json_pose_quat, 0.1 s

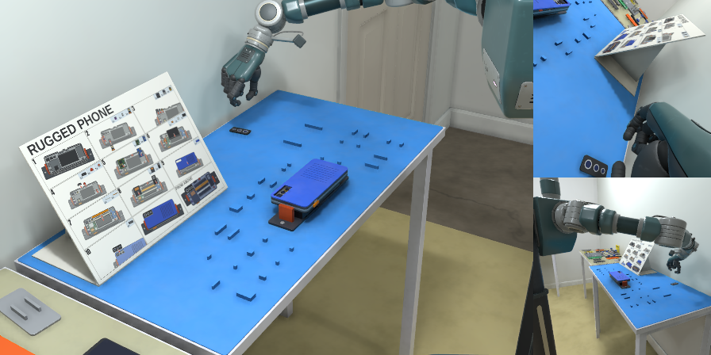R 597 -372 83, 15 -3 -99, 51 86 5, 17, tips 17 24 106, 17 69 108, 6 44 74, -10 40 66, -22 39 60. Base. Camera 414 1215 799, 7 -86 -50, -100 -6 -3
{"arm": {"position": [0.597, -0.372, 0.083], "rotation": [0.076, 0.268, 0.961, 0.004], "gripper": 0.017, "thumb": [0.017, 0.024, 0.106], "index": [0.017, 0.069, 0.108], "middle": [0.006, 0.044, 0.074], "ring": [-0.010, 0.040, 0.066], "little": [-0.022, 0.039, 0.060]}, "base": [0.000, 0.000, 0.000]}

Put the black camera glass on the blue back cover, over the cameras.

{"arm": {"position": [0.608, -0.383, 0.040], "rotation": [0.079, 0.218, 0.973, 0.002], "gripper": 0.016, "thumb": [0.017, 0.025, 0.106], "index": [0.017, 0.069, 0.107], "middle": [0.006, 0.043, 0.074], "little": [-0.021, 0.040, 0.059]}}
